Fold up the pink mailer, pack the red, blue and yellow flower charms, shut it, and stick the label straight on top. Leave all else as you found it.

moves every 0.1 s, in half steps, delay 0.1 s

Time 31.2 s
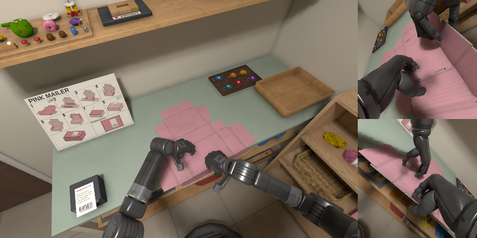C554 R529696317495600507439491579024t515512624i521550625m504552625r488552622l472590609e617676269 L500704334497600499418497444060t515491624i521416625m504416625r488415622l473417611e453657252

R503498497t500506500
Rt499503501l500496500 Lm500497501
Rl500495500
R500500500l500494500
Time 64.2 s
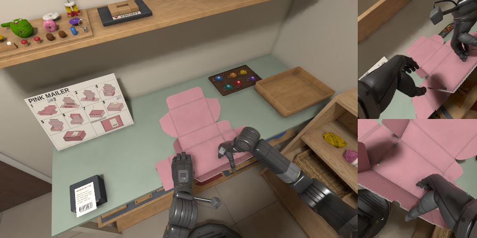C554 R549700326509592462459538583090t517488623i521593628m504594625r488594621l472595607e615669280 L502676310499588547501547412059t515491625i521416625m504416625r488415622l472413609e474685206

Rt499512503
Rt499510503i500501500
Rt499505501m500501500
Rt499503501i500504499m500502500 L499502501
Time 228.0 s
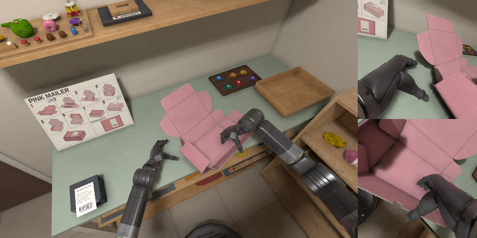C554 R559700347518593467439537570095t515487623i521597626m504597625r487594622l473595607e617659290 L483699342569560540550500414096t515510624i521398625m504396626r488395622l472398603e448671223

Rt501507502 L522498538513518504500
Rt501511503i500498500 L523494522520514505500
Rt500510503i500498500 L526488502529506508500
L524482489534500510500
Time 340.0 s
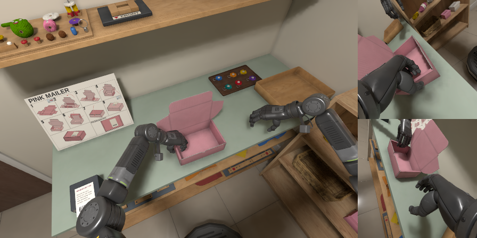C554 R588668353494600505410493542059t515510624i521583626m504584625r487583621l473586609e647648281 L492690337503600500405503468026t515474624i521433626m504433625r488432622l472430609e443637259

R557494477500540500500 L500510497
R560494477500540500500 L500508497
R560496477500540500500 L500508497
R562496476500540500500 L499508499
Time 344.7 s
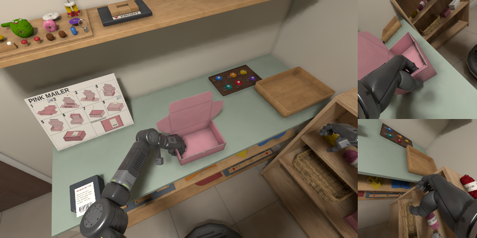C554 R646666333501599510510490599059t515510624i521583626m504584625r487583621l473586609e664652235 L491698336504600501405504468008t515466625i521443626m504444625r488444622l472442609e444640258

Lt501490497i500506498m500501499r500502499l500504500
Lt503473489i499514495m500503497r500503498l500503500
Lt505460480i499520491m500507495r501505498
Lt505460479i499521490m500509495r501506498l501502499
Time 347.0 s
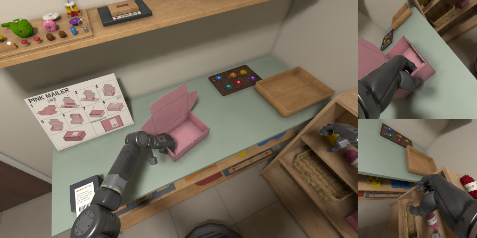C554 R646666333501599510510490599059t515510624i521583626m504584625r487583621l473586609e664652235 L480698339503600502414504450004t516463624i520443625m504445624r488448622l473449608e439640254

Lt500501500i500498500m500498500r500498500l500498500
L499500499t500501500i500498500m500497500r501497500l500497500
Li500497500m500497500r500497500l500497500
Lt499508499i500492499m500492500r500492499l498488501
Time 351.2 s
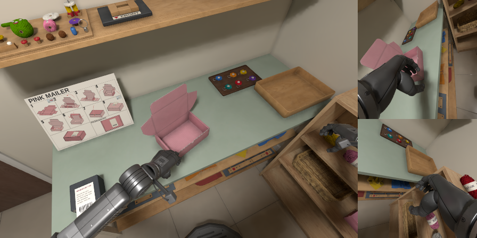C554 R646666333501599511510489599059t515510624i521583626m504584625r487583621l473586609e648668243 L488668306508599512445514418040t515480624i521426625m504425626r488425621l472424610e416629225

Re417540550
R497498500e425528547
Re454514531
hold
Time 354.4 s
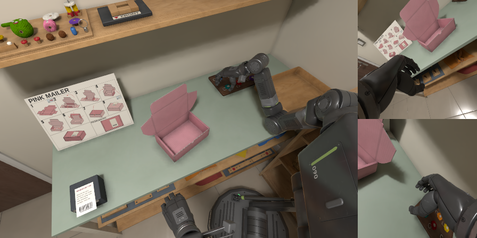C554 R552666420492599507419489558059t515510624i521583626m504584625r487583621l473586609e612677366 L497668269494599513544514411040t515480624i521426625m504425626r488425621l472424610e531628166

B499493511
hold
hold
hold
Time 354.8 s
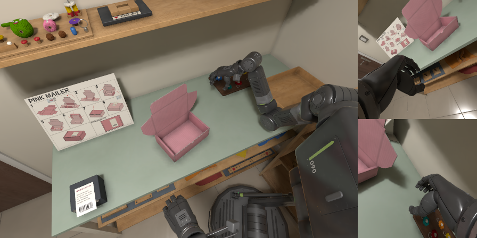C554 R547666421492599506417489555059t515510624i521583626m504584625r487583621l473586609e610677370 L498668268493599513548514413040t515480624i521426625m504425626r488425621l472424610e537628167

hold
hold
R529514530501502496500t500498501i500502500m500502500r500502500l499502500
R557528559504506493500
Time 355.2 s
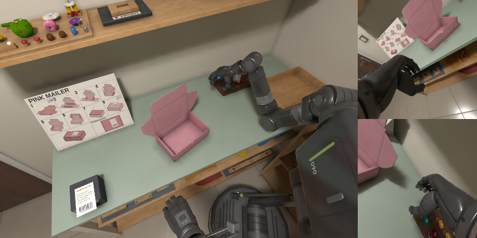C554 R547666421492599506417489555059t515510624i521583626m504584625r487583621l473586609e610677370 L498668268493599513548514413040t515480624i521426625m504425626r488425621l472424610e536629167

R573536577505508491500
R574536576504508490500
R574536576504508490500
R571536576507508490500
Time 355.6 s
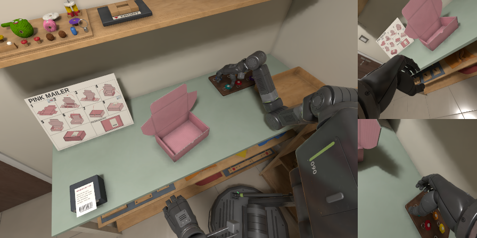C554 R560673434498600509419493558062t514508625i521585626m504585625r487585621l472588609e618676372 L498668268493599513548514413040t515480624i521426625m504425626r488425621l472424610e536629167

R570536574507506490500
R570536574507506490500
R570536574504508490500
R570536574505508489500
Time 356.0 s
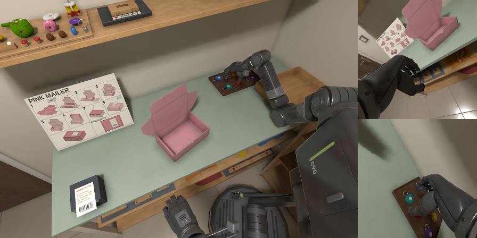C554 R577681452506599512422497562063t514508625i521585626m504585625r487585621l472588609e626673375 L498668268493599513548514413040t515480624i521426625m504425626r488425621l472424610e536629167

R570536574507508490500
R567534569507506490500
R542520543
R516506515503502497500
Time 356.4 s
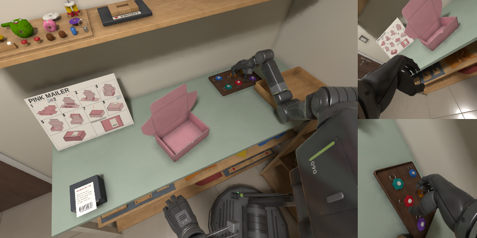C554 R591689467513598515425500566063t514508625i521585626m504585625r487585621l472588609e630670379 L498668268493599513548514413040t515480624i521426625m504425626r488425621l472424610e536629167

hold
hold
hold
hold
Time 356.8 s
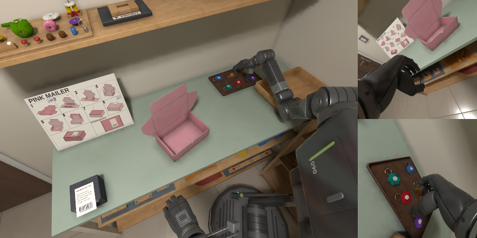C554 R592689468514598516425500566063t514508625i521585626m504585625r487585621l472588609e630670379 L498668268493599513548514413040t515480624i521426625m504425626r488425621l472424610e536629167

hold
R497498500
hold
hold
hold
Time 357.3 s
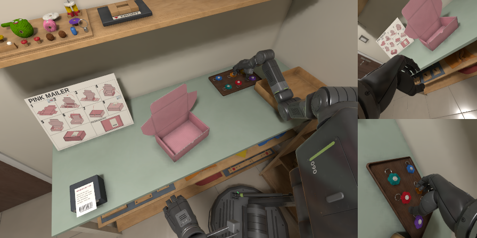C554 R592689468514598516425500566063t514508625i521585626m504585625r487585621l472588609e630670379 L498668268493599512548514413040t515480624i521426625m504425626r488425621l472424610e536629167

R496526499e490510490
R493552499
R493558499
R497540500
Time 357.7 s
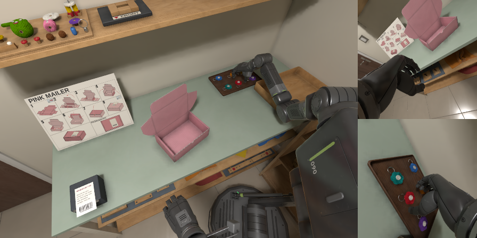C554 R591696468514598515425500566063t514508625i521585626m504585625r487585621l472588609e629671377 L498668268493599512548514413040t515480624i521426625m504425626r488425621l472424610e536629167

R499532499
R500528497
R500516497
hold
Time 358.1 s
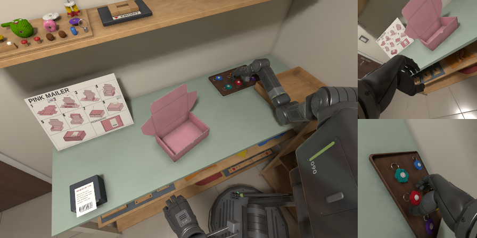C554 R591703468514598516425500566062t514508625i521585625m504585625r487585621l472588609e628673375 L498668268493599513548514413040t515480624i521426625m504425626r488425621l472424610e536629167

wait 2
Rt501501500i501497500m500497500r500497500l500497500
Rt501507500i501492500m500492500r500491500l500491500
Rt500510500i500488500m500488500r500488500l500488500
Rt500510500i500488500m500488500r500488500l500488500
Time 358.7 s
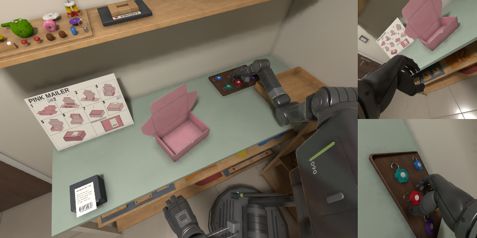C554 R591703468513598516425499566059t515510625i521584625m504582625r487582621l472583609e628673375 L498668268493599513548514413040t515480624i521426625m504425626r488425621l472424610e536629167

Rt500510500i500488500m500489500r500493500l500494500
Rt500510500i500492500m500495500r500495500l500495500
Rt500498500m500501500r500496500l500496500
Rt500504499i500498499m500498499r500495500l500495500
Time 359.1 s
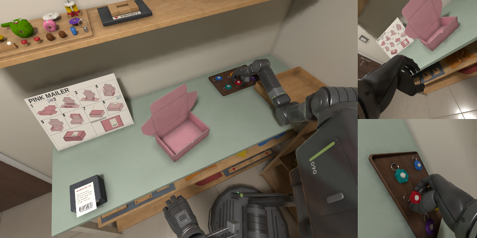C554 R591703468513598516425499566039t515519625i521572626m504572626r487570621l472572609e628673375 L498668268493599513548514413040t515480624i521426625m504425626r488425621l472424610e536629167

Rt500509498i500495499m500495499
hold
Rm500496499
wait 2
R500476497
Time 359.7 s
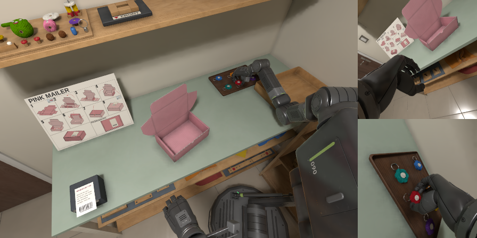C554 R591703468514598516425499566038t515520625i521572626m504572626r487565621l472567609e628673375 L498668268493599513548514413040t515480624i521426625m504425626r488425621l472424610e536629167

R500450497
R497430497500494500500
R491434486500486500500
R473444458500478500500
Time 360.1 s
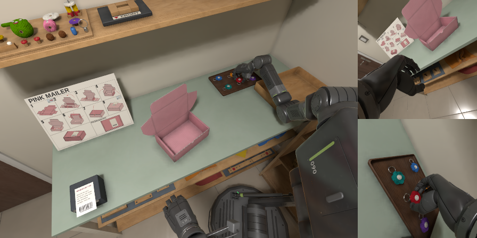C554 R591695468514598516424500565037t515520625i521572626m504572626r487565621l472567609e629671377 L498668268493599512548514413040t515480624i521426625m504425626r488425621l472424610e536629167

R457454432500472500500t501508499
R444466414499472501500
R438472408499474501500
R437478407499478499500e489520471
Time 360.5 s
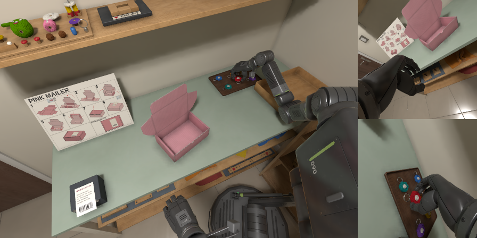C554 R583686456510598518414499551037t515520625i521572626m504572626r487565621l472567609e631672375 L498668268493599512548514413040t515480624i521426625m504425626r488425621l472424610e536629167

R435482406499480499500
R434484407499482501500
R434486407499482501500
R432488406497482500500
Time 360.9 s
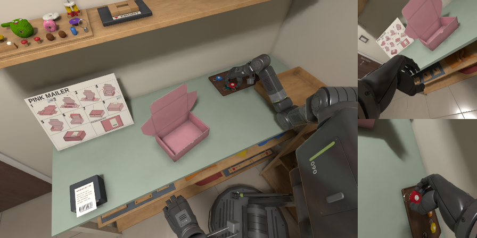C554 R570682438508598520408500538037t515519625i521572626m504572626r487565621l472567609e629676370 L498668268493599512548514413040t515480624i521426625m504425626r488425621l472424610e536628167

R432490408499482499500
R431490410500482500500
R428490410499482501500e468512484
R428492413499482501500e463512487
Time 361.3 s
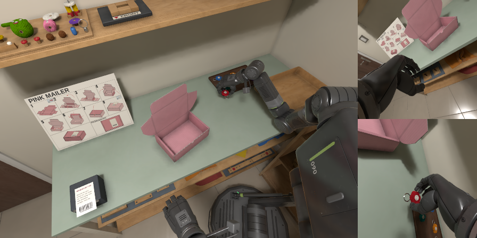C554 R557680419506598521404500526037t515519625i521572626m504572626r487565621l472567609e625678366 L498668268493599512548514413040t515480624i521426625m504425626r488425621l472424610e536629167

R428492413499480501500e459510488
R427494417500482500500
R421494417500484500500
R420496419499490501500
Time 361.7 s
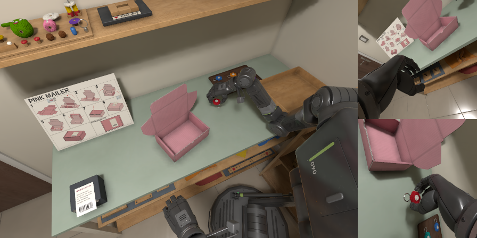C554 R542679402503598521401500514037t515519625i521572626m504572626r487565621l472567609e617680364 L498668268493599513548514413040t515480624i521426625m504425626r488425621l472424610e536629167

R420496422
R419496423
R419498423500502500500
R417498422e425500462
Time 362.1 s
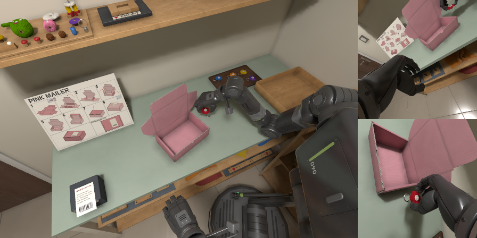C554 R525678386502598521400500509037t515519625i521572626m504572626r487565621l472567609e605681361 L498668268493599512548514413040t515480624i521426625m504425626r488425621l472424610e536629167

R417498422
R416496423e431488476
R416496423e435482490
R419496426499502501500e438476499
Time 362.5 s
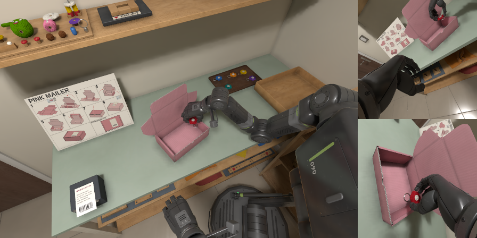C554 R508678370502598521401500510037t515519625i521572626m504572626r487565621l472567609e590680355 L497668268493599513548514413040t515480624i521426625m504425626r488425621l472424610e536629167

R425498431t500508498e439474497
R451498456e462482497
R481498482
hold
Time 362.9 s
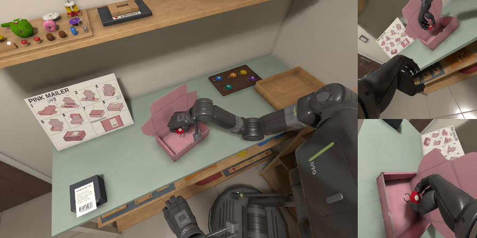C554 R493678356503598521401500511037t515520624i521572626m504572626r487565621l472567609e579675354 L497668268493599513548514413040t515480624i521426625m504425626r488425621l472424610e536629167

Rt500508499
hold
hold
hold
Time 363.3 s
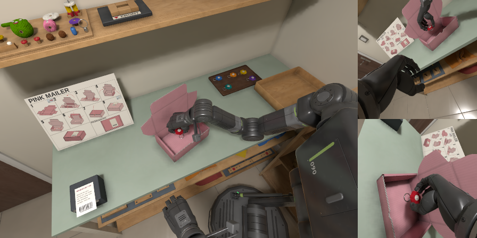C554 R493678357502598520401500511037t515519624i521572626m504572626r487565621l472567609e579675354 L497668268493599513548514413040t515480624i521426625m504425626r488425621l472424610e536629167

R504500504
hold
hold
hold
R483524486500502500500e497496509
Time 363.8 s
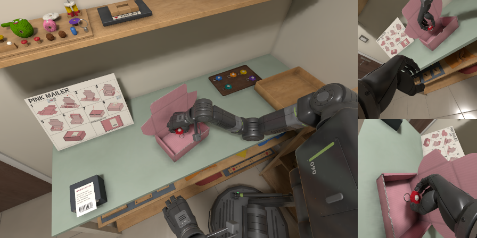C554 R493678357502598520401500511037t515519624i521572626m504572626r487565621l472567609e579675354 L497668268493599513548514413040t515480624i521426625m504425626r488425621l472424610e536629167

R465552475500504500500e496496504
R473574480501504499500e507506496
R487580490500504500500e522514488
R500578497
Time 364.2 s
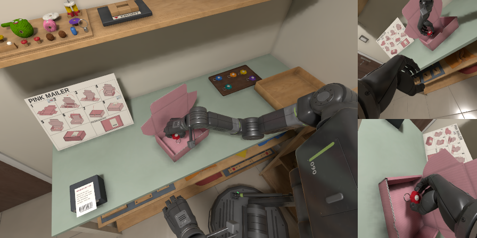C554 R488687354503598521401500513037t515520624i521572626m504572626r487565621l472567609e579675355 L497668268493599513548514413040t515480624i521426625m504425626r488425621l472424610e536629167

R503564500
R503548500
R501534501
R501518501
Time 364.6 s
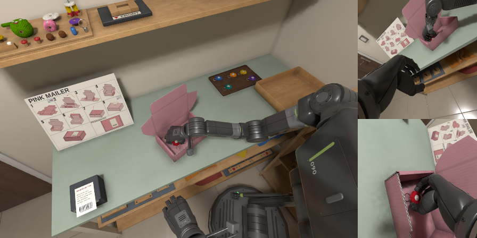C554 R488702353503598520401500514037t515520624i521572626m504572626r487565621l472567609e584678353 L497668268493599513548514413040t515480624i521426625m504425626r488425621l472424610e536628167

hold
hold
Rt500506499i500497499
Rt500502500i500499500m500499500
